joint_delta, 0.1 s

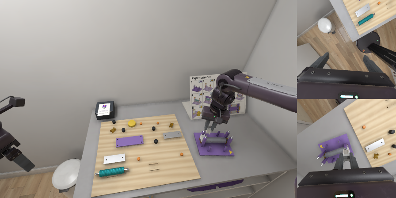R joints 95 72 -107 85 -77 3 -42, 464 -465 176, 0 1 -100, 57 82 1, 19. L joints 144 46 -139 111 -73 30 98, 454 271 351, 0 0 -100, -71 -70 0, 110. Torso joints 881. Base. Camera 137 -28 742, 73 -25 -64, -32 -95 0

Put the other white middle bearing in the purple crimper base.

R521528471432500516345494 L500500500500499501499500 T499 B500500500
